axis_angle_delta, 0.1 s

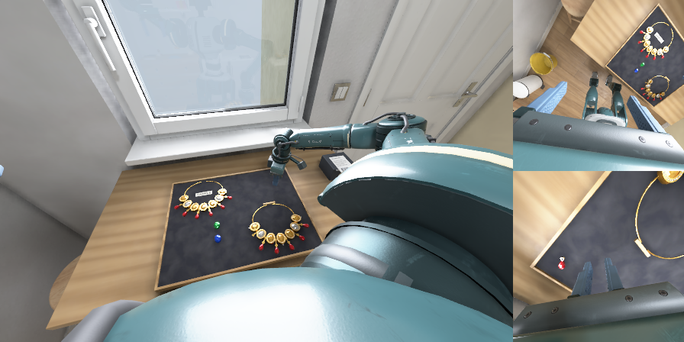R 425 -434 868, 5 3 -100, -53 85 0, 23. L 389 150 1276, 0 0 -100, 0 -100 0, 110. Base. Head -39 44. Camera 93 -52 1404, 56 -46 -69, -63 -77 0

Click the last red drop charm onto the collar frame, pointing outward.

right position: 1.6 -2.2 -0.2; rotation: -0.10 0.08 -0.99 8.1
left position: 0.0 0.0 0.0
base: 0.0 0.0 0.0
head: 0.1 0.0
